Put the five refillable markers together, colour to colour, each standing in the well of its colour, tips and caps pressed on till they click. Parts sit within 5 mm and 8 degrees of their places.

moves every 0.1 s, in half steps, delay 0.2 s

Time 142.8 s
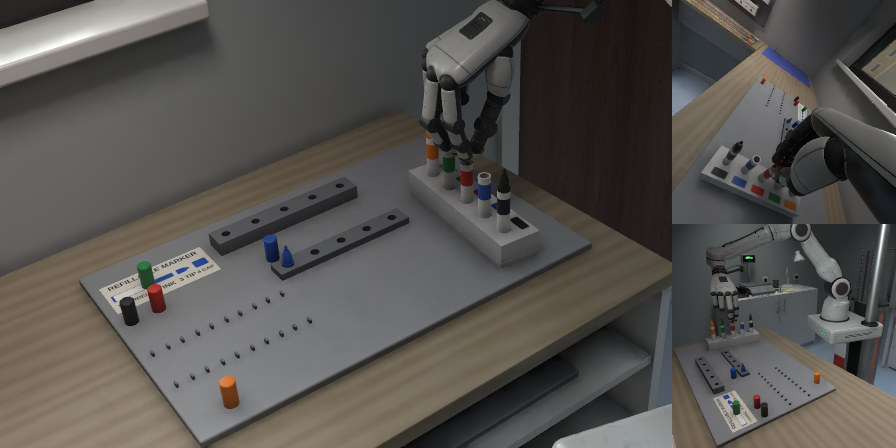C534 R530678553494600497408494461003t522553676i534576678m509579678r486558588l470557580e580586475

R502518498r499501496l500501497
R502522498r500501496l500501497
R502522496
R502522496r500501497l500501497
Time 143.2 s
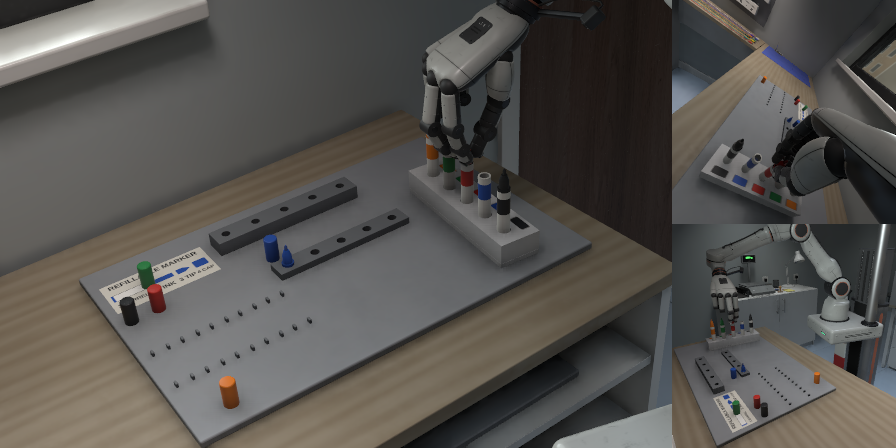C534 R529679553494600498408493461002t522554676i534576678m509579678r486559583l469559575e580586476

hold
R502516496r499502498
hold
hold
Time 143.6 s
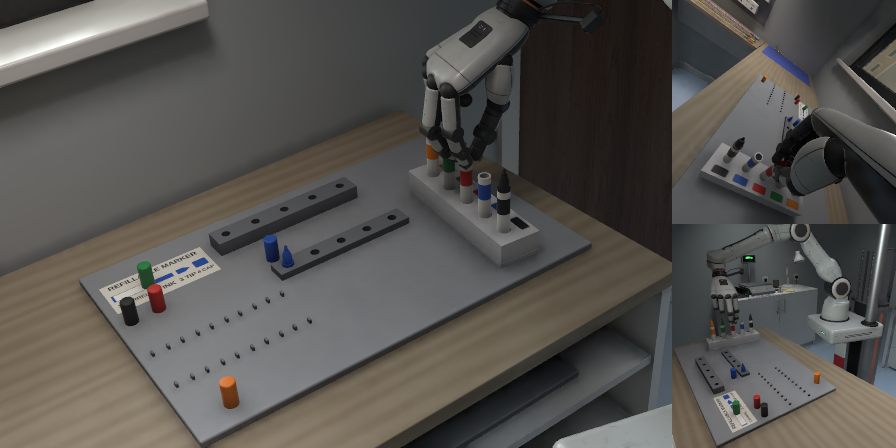C534 R529680553494600498408493462002t522554676i534575677m509579678r486561580l469560573e580586476

R502508498t500504499i499498499m500498499
R502502496t500501500i500499500m500499500r500499500
R502500496t500499500i500501500m500501500
R502498496t500498500i500501500m500502500
R502496498t500498500i500502500m500503500
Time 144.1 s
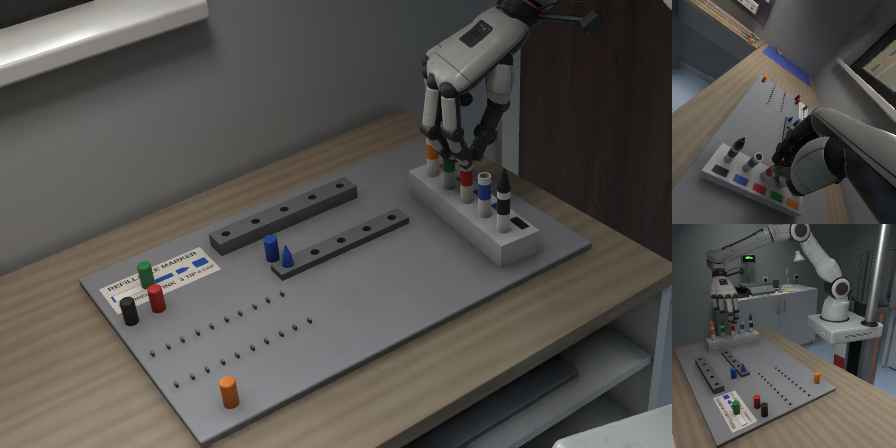C534 R530680553494600497408494461004t522553676i534576678m509579678r486560580l469560573e580586476

R500490498t500497500i500503500m500503500
R498470498t500492500i501512500m500509500r500499505l501497503
R494450498t500493500i500510500m500507500l500498504
R482444492502500500500t500496500r501496506l501498508
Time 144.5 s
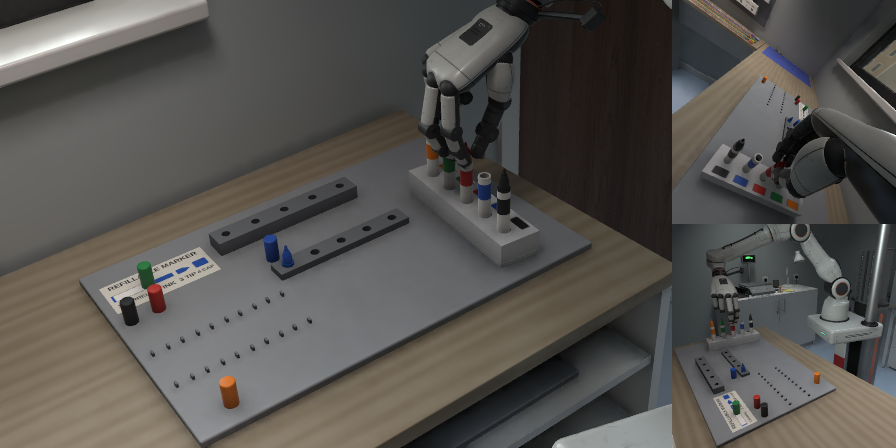C534 R529678553494600497408494461013t522549676i534582678m509584678r486559581l469559573e580586475

R464452487r500499508l501499505
R438476477
R418500471r500501505l500500502
R409518467r500500503l500500502
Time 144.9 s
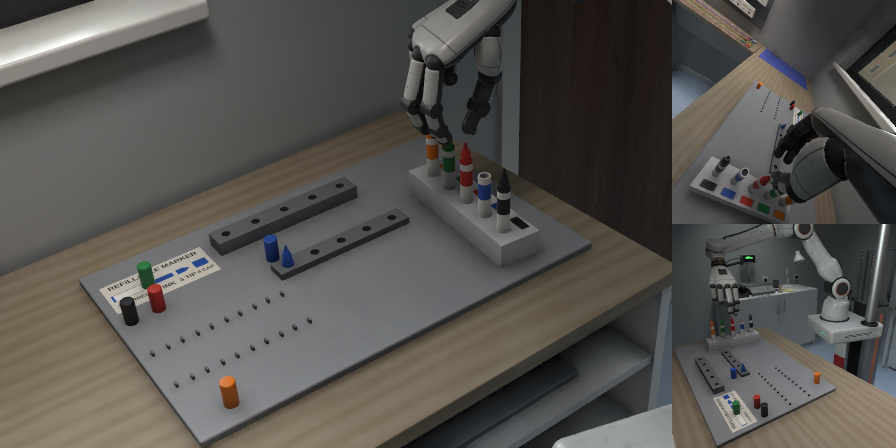C534 R519669550495600498408494461023t522544676i534588678m509589678r486557591l469556580e578583472

R411526467498500502500l500500502
R411530467l501500502
R412530469
R411530467l501499502
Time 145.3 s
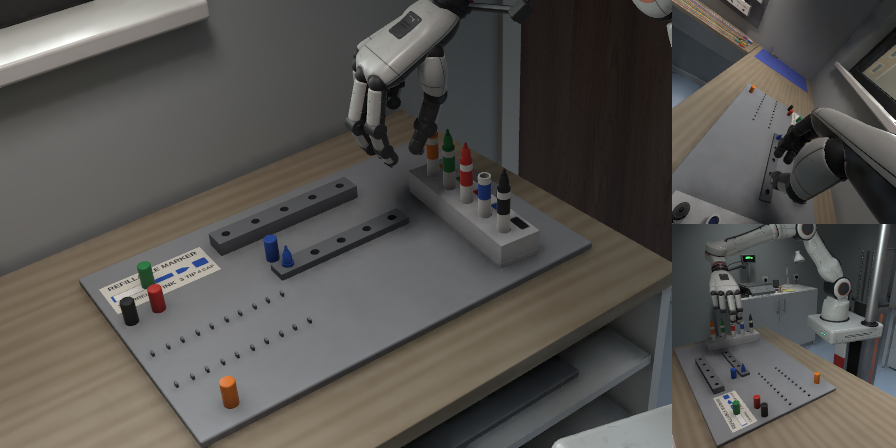C534 R502674544495600496408494461023t522544676i534588678m509589678r486557593l469556583e570585471

R411530467
R412530469
R414532469
R418538471
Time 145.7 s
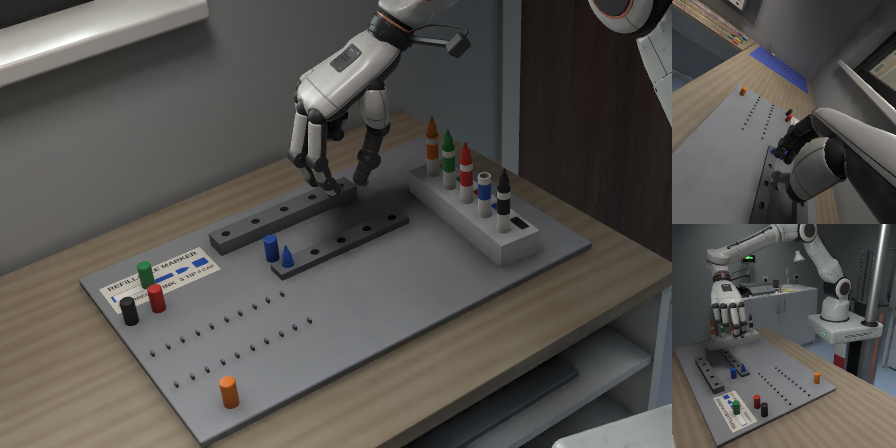C534 R482681537495600496408494461023t522544676i534588678m509589678r486557594l470555585e562588471

R426546473
R446552481
R470550488
R490530496
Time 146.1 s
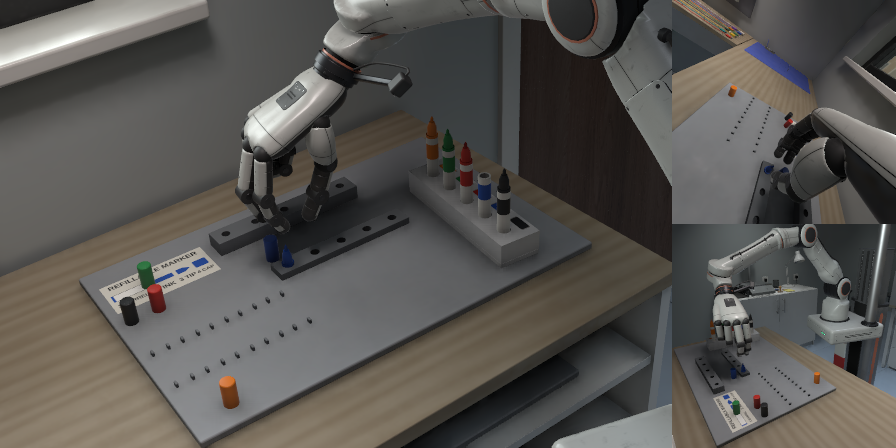C534 R466691532496600496408495461023t522545676i534588678m509589678r486557594l470555585e554594473

hold
R504496500500500502500
hold
R502498500
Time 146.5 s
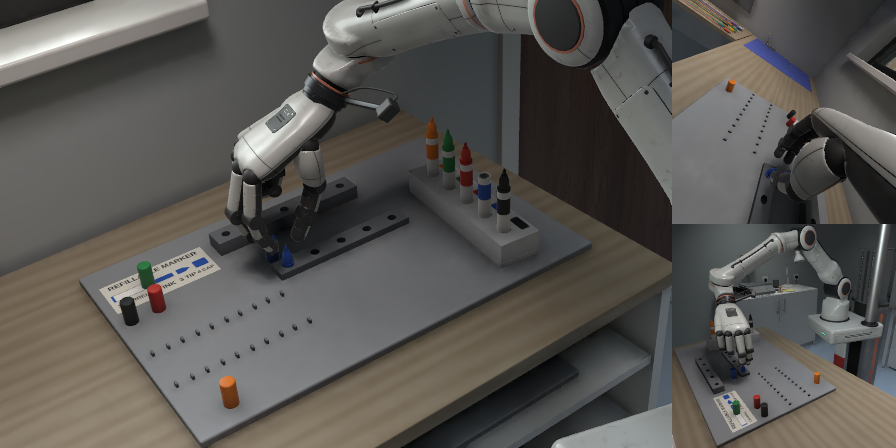C534 R464695532495600496408494461023t522545676i534588678m509589678r486557594l470555585e552595473

R502500500
R504510500500500502500
R506520502
R504528502
R502528500t499501500i499498500m500497500
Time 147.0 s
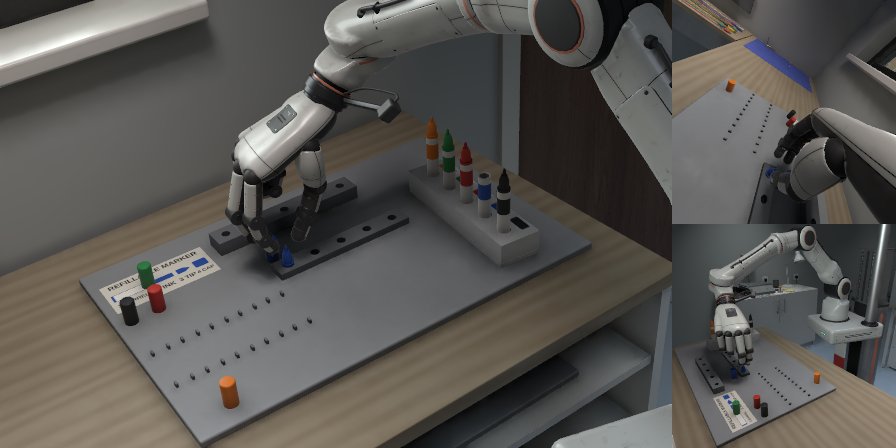C534 R464697532494600496408493461023t522545676i534588678m509589678r486557594l470555585e552596474

R502520498t499504500i499496500m500495500
R502510498i500496500m500495500
R502504498t500503500i500496500m500495500
R504502498t500503500i500496500m500495500
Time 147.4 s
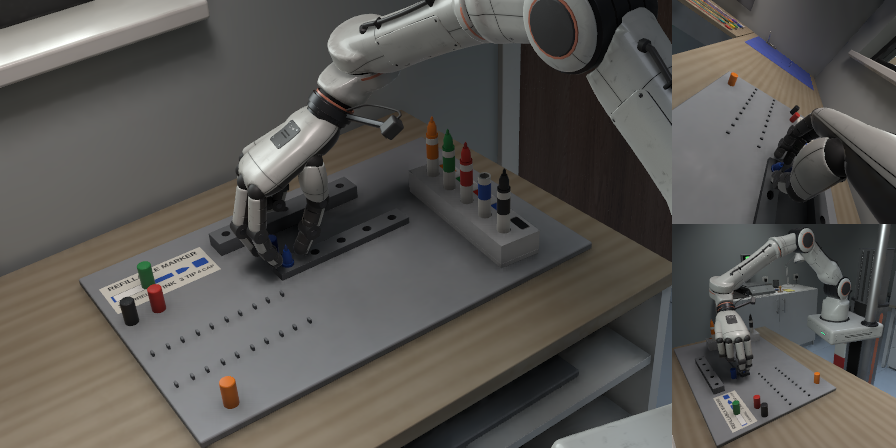C534 R464702532494600496408493461016t521548676i533585678m509585678r486557594l470555585e551598476

Rt500503500i500495500m500495500
Rt500503500i500495500m500494500
Rt500503500i500495500m500494500
Rt500499500i500495500
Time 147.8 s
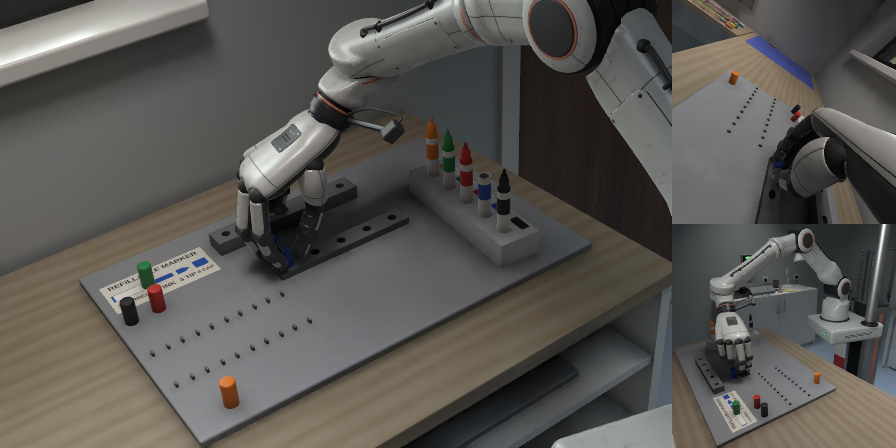C534 R464703532494600496408493461008t521551676i534580678m509579678r486557594l470555585e551598476

R502492498t500502500i500499500m500499499l500500499
R504466500t500503499r500500498l500501498
R510436502r500501496l500501497
R532418504l501501497
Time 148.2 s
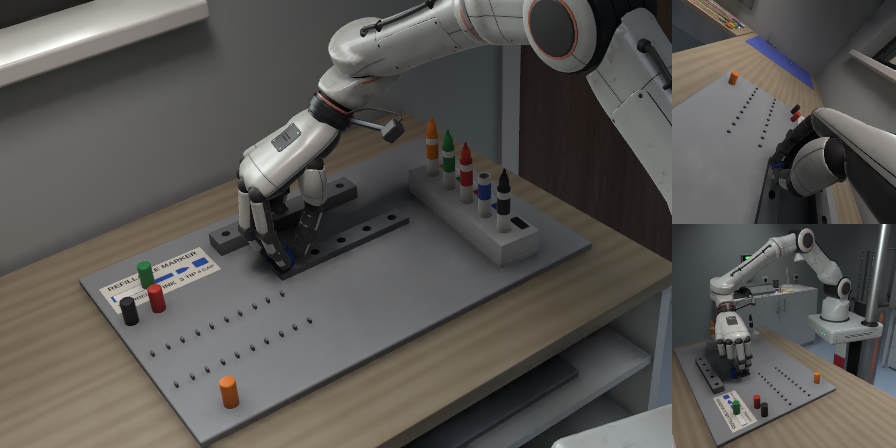C534 R464700532494600496408493461005t521550677i534578678m509577678r486557593l470556584e552597475

R556420507i499499499m500498499
R580436513
R596454515
R606468516
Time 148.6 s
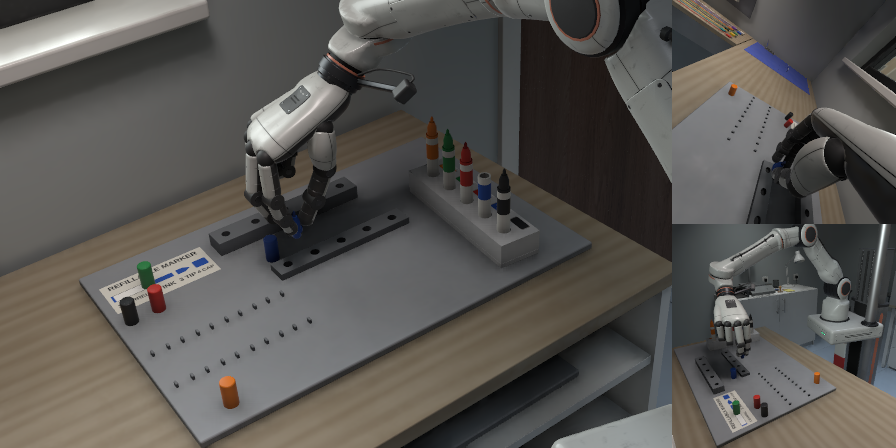C534 R475684534493600497408493461005t521551676i533578678m509577678r486558590l470557581e560588470

R606474516
R608476516
R606478514
R606478514
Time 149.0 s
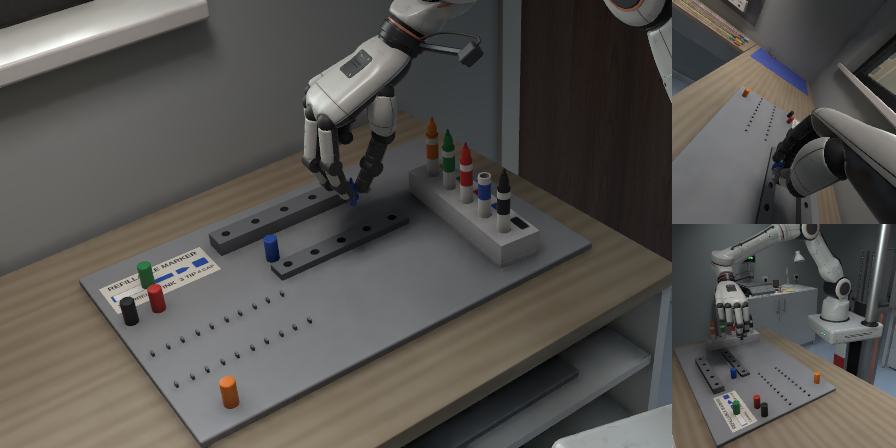C534 R497678537492600497408492462005t521551676i533578678m509577678r486558590l470557581e570582467

R608478516
R608478516
R604482516
R588492513
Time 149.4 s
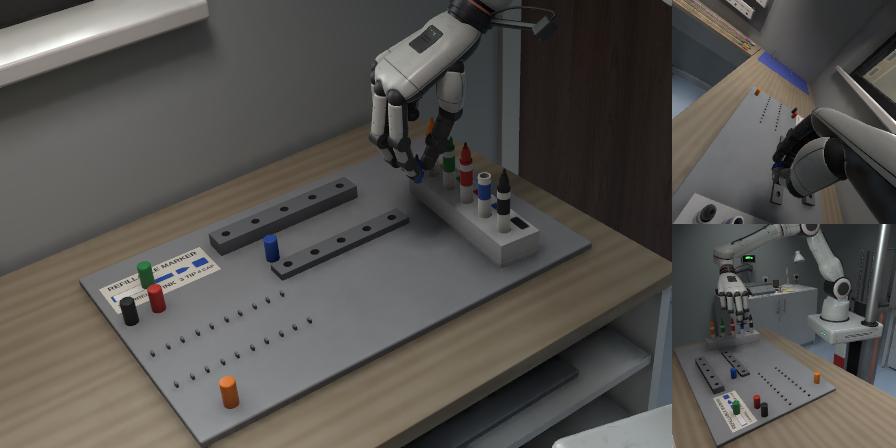C534 R520673541492600497408492462005t521551676i533578678m509577678r486558590l470557581e579579465

R570500511
R540504505
hold
hold
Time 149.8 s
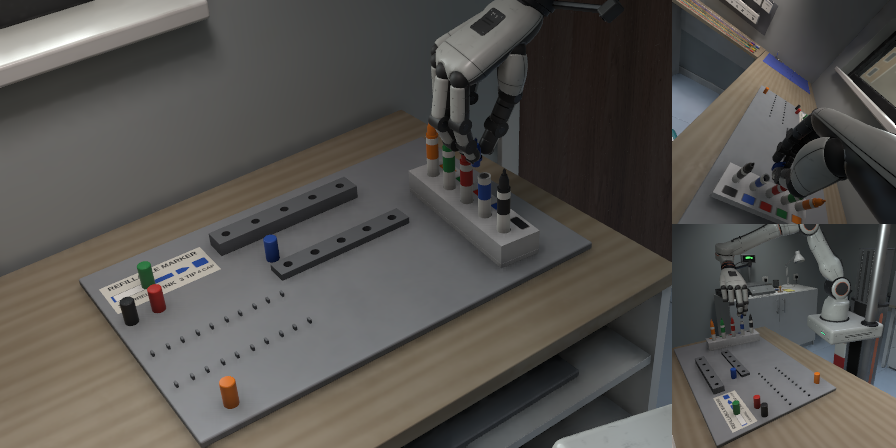C534 R535672543492600496408492462005t521551676i533578678m509577678r486558590l470557581e584579466

R500498498i500499500r500500499l500500499
R500500498
R500510498504500500500
R498520498506500498500
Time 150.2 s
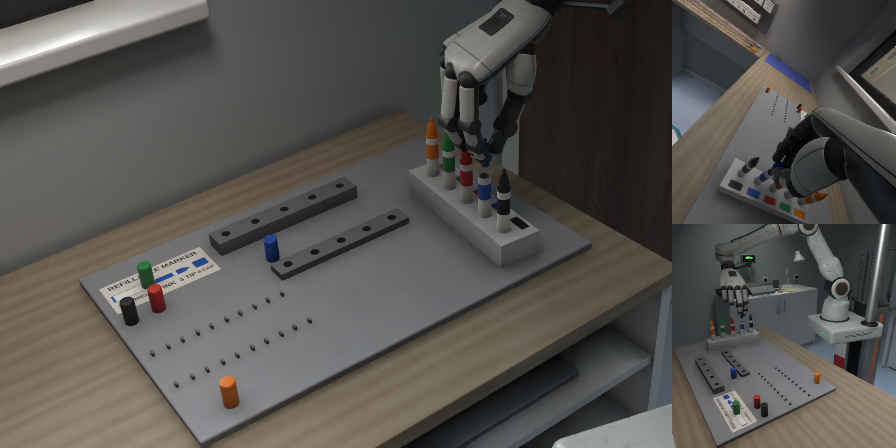C534 R535672543493600496408492461005t521551676i534579678m509577678r486558589l470557580e583579466

R500518498
R500512498502500500500
R500508500
R502506498
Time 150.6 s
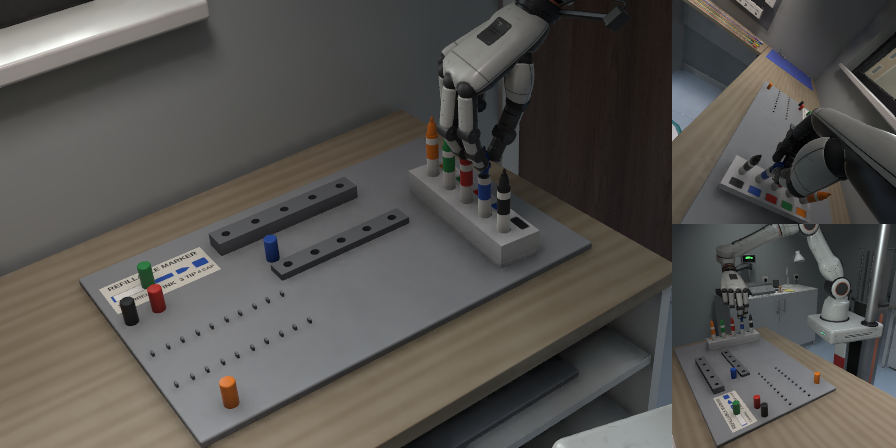C534 R534676543494600499408494461005t521551676i534578678m509577678r486558589l470557580e583579466

hold
hold
hold
R500502498t500503499i500498499
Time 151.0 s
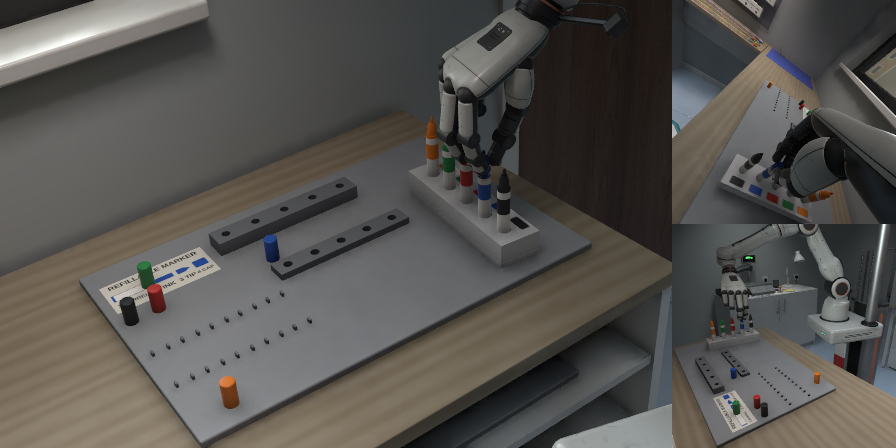C534 R534677543494600499408494461005t521551676i534578678m509577678r486558589l470557580e583579466

R500506498t500507498i499497498m499497498r499501498l500500498
R502510498t501509497i499496498m499496498r499500496l500501497
R502514498r500501496l501501497
R502518498t501508498r500501496l501501497
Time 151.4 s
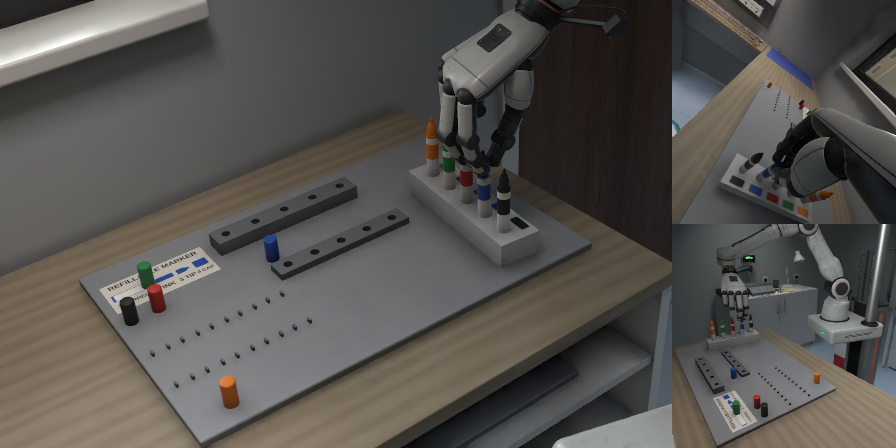C534 R534678543494600499408494461003t521553676i533578677m508576677r486558587l469557578e583579466

R502520498r500501496l500501497
R502520498i499495499r500501496l500501497
R502520496
R502518496r499502498l500501498
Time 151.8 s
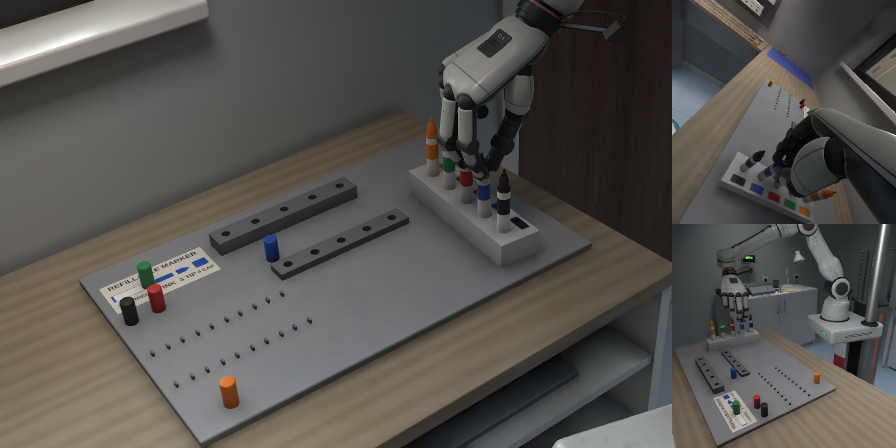C534 R534680543494600499408494461001t521554675i534578678m508575677r486559581l469559574e583580467

hold
hold
R502516498
R502518498
hold
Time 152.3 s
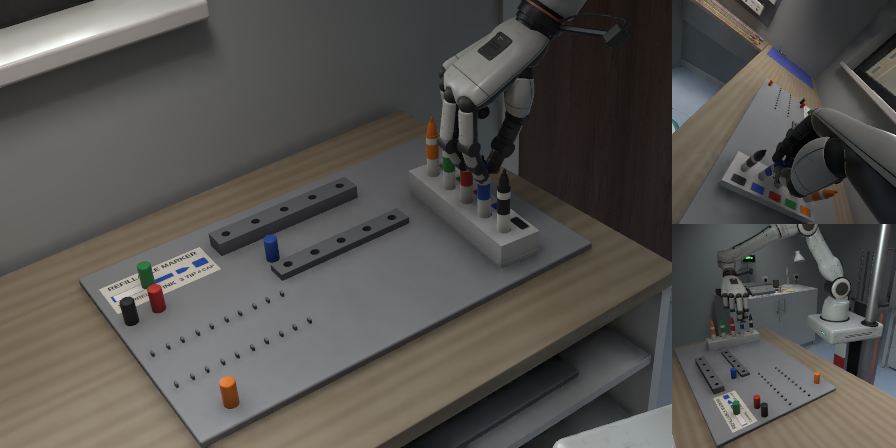C534 R534681544493600500408494461001t521553676i534577678m508575677r485561580l469560572e583580467

R502518496
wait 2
R502510496t501504499i499498499
R502502496t500501500i500499500m500499500
R500498498t500499500i500501500m500501500
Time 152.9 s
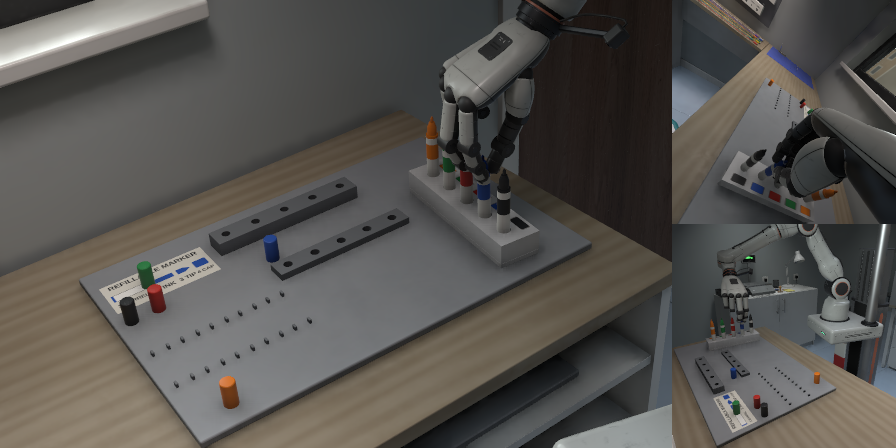C534 R534680543494600499408494461002t521553676i534578678m508575677r485561580l469560572e583580467

R500496498t500498500i500501500m500502500
Rt500498500i500502500m500503500
R502490498t500497500i500503500m500503500
R500466498t500493500i500509499m500512500r500499502l501497503
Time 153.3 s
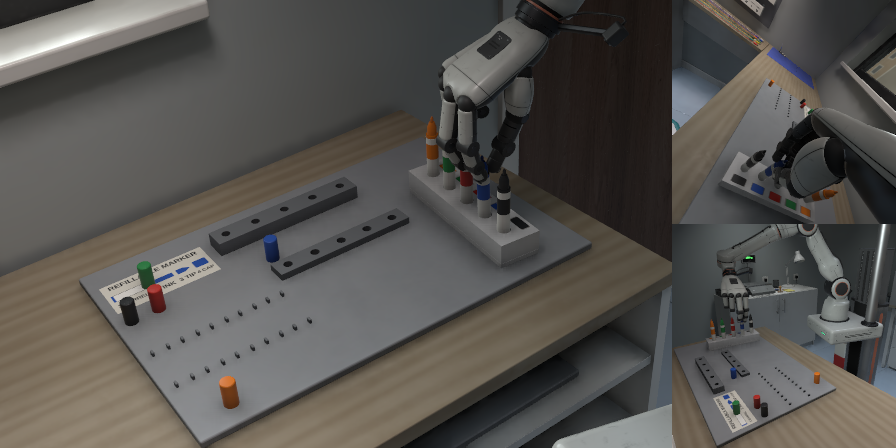C534 R534680543494600499408494461007t521551676i534580678m508577677r485561580l469560572e583580467

R496444496502500500500i499508500r501495505l500498504
R480440482t500496501m501507501r500497509l501497508
R461450465t500497501i500503501m501503501r500499506l501500505
R443474445t500497500i500503500m500503500r500500504l501500503
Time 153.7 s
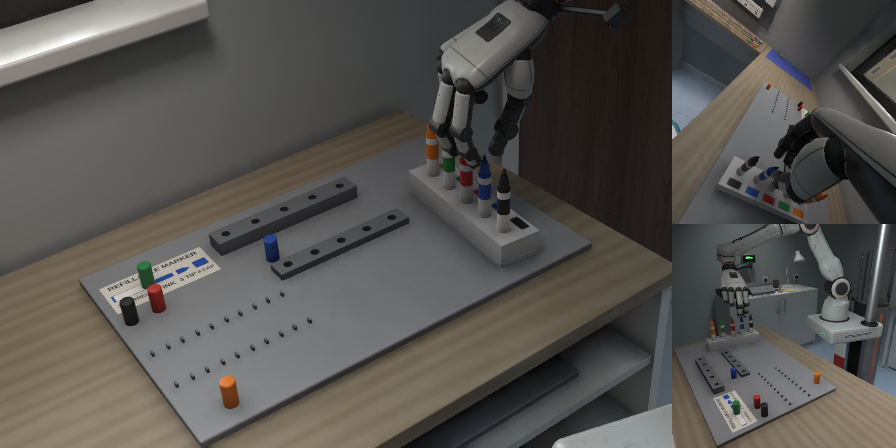C534 R532671542494600500408494461022t521545676i533588678m508588677r486557586l469557577e583577463

R429496431m500503500r500500503l501500502
R423512427498500502500r500500503l500500502
R421518425r500500503l500500502
R423520427498500502500r500500503l500500502
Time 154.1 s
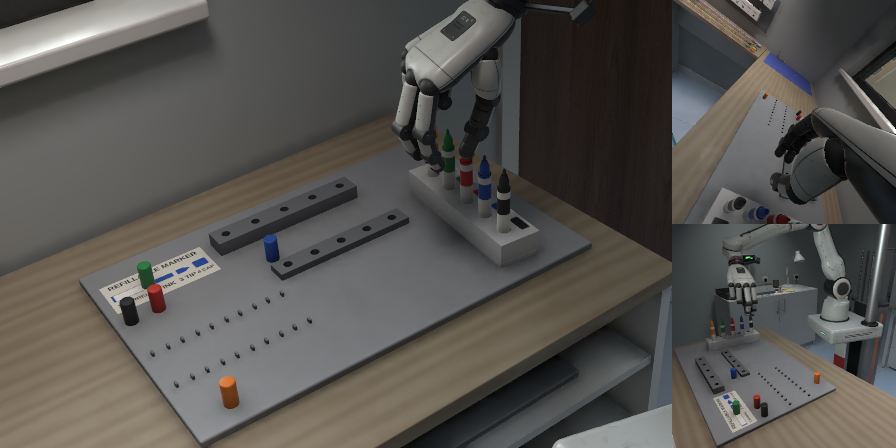C534 R517669529494600500408495461028t521542676i533591678m509591678r486557591l469556582e580573454

R423520427
R423520427l501499501
R425520427l501499501
R423518425
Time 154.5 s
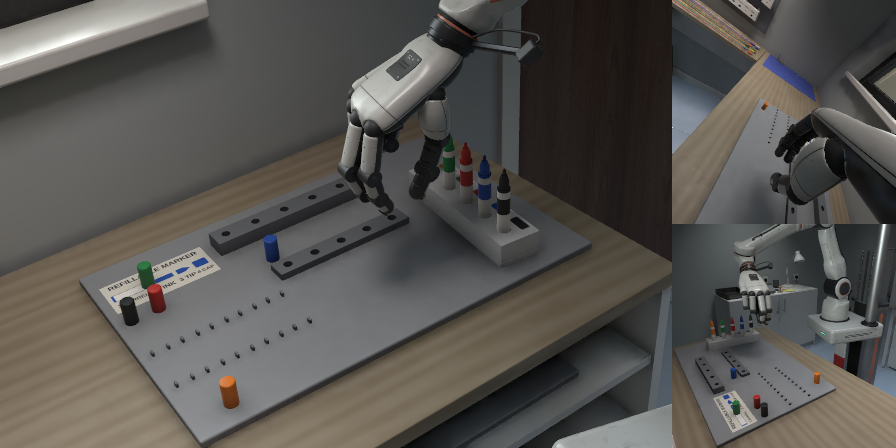C534 R500673514495600499408495461028t521542676i533591678m509591678r486557594l469556584e577571447

R423520425498500502500
R423520429
R423520429
R423520427
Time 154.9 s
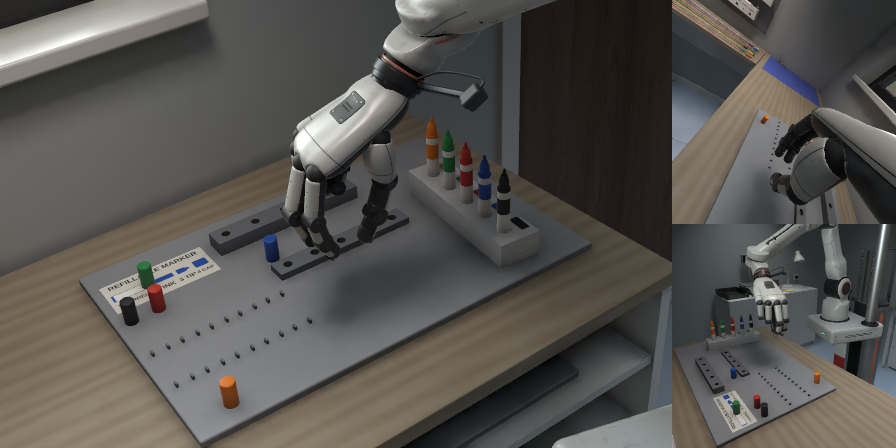C534 R481679496496600498408495461028t521542676i533591678m509591678r486557594l470555584e572571444

R425520427498500504500
R423520425
R423520429
R427528431
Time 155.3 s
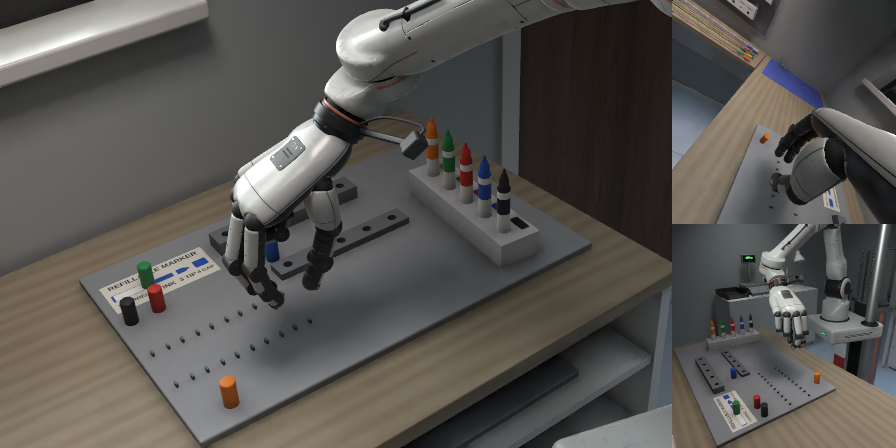C534 R466683482496600498408495461028t521542676i533591678m509591678r486557594l470555584e566572442

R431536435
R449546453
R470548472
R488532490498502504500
